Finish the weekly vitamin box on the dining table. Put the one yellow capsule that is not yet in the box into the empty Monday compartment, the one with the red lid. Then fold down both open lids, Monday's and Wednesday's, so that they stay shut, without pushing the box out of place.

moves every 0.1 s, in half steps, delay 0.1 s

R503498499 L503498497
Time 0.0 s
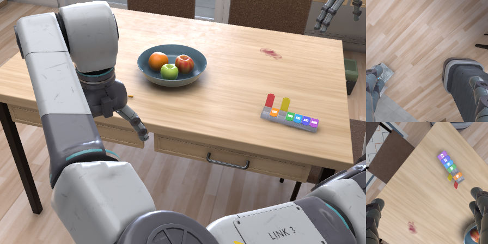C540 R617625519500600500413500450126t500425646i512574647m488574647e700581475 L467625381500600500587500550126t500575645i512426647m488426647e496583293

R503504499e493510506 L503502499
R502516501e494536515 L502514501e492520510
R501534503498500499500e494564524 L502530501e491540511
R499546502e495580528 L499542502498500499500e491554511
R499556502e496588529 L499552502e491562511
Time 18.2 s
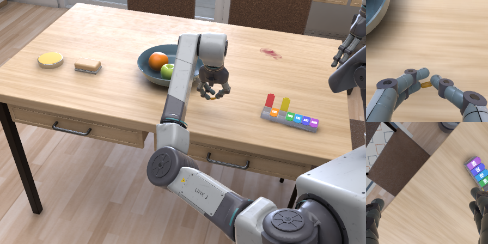C540 R639657521500600500413500450126t500425646i512574647m488574647e715640484 L535691514509596528596498474007t500514645i512495646m488483647e502677420

L601494482494500498500e534490527
L596492484e529488523
L587494485e525484519
L577496487
L566496487
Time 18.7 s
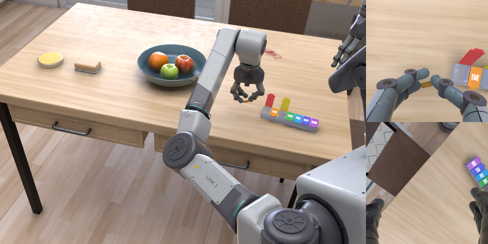C540 R639657521500600500413500450126t500425646i512574647m488574647e715639484 L561690510510597524597497474007t500514645i512495646m488483647e509673425

L557496487
L545496491
L535496493
L519496495
L506496496
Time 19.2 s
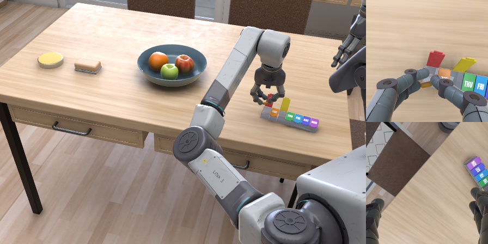C540 R639657521500600500413500450126t500425646i512574647m488574647e715639484 L574690509510597524597497474007t500514645i512495646m488483647e514672428

hold
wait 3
R500494496
R500492496 L496498498
hold
L499498497
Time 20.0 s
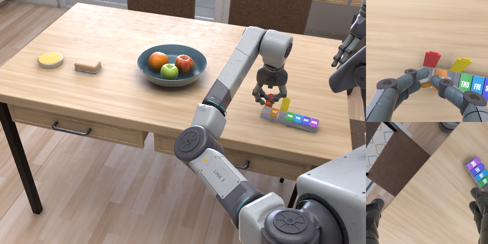C540 R639657521500600500413500450126t500425646i512574647m488574647e715639484 L574690509510597524597496474007t500514645i512495646m488483647e514673428

hold
hold
L502510496
L503522497500502500500
L503524499
L501516498t500498500m500504499
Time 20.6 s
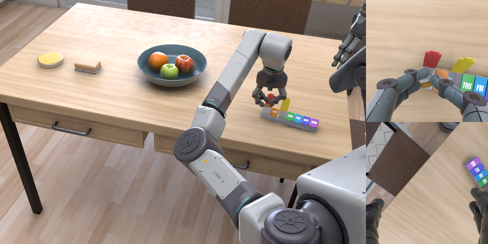C540 R639657521500600500413500450126t500425646i512574647m488574647e715639484 L574693509510597524596496473007t500514645i512495646m488483647e514675428

L499508497t500499500m500501500
R500496496 Lt500501500i500499500m500499500
Li500498500m500499500
Lt500502500i500497500m500498500
Lt500503500i500497500m500497500
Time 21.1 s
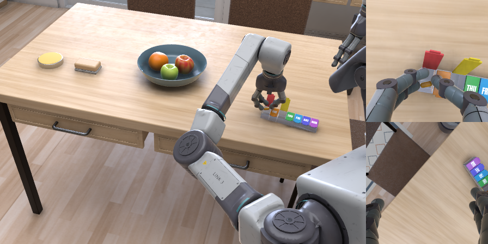C540 R639657521500600500413500450126t500425646i512574647m488574647e715639484 L574695509510597524596496473010t500515646i512494645m488482647e514675427

Lt500506500i500492501m500495500
Lt500504500i500489501m500497500
Li500490501m500500499
Lt500501500m500502500
Li500496500m500502500
